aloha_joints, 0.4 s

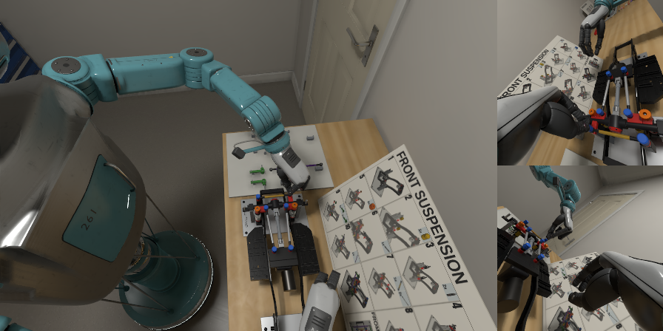R joints 49 19 -13 71 82 -68 -66, 631 -145 145, 35 45 -82, 29 79 55, 12, tips 15 33 124, 21 60 125, 4 60 125. L joints 79 34 -74 92 64 -58 19, 575 92 134, 3 -4 -100, -78 63 -4, 0, tips 15 -42 124, 22 -50 125, 7 -43 66. Torso joints 323. Base. Camera 507 -228 732, -7 55 -83, 100 4 -6
[1.383, 0.598, -1.295, 1.608, 1.123, -1.017, 0.337, 0.00, 0.015, -0.042, 0.124, 0.022, -0.050, 0.125, 0.007, -0.043, 0.066, 0.860, 0.334, -0.222, 1.231, 1.434, -1.181, -1.160, 0.13, 0.015, 0.033, 0.124, 0.021, 0.060, 0.125, 0.004, 0.060, 0.125, 0.323, 0.000, 0.000, 0.000]

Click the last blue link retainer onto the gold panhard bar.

[1.373, 0.595, -1.298, 1.603, 1.114, -1.008, 0.337, 0.00, 0.015, -0.043, 0.124, 0.017, -0.051, 0.125, 0.007, -0.044, 0.071, 0.861, 0.333, -0.222, 1.228, 1.434, -1.181, -1.161, 0.12, 0.015, 0.033, 0.124, 0.022, 0.060, 0.125, 0.004, 0.060, 0.125, 0.323, 0.000, 0.000, 0.000]
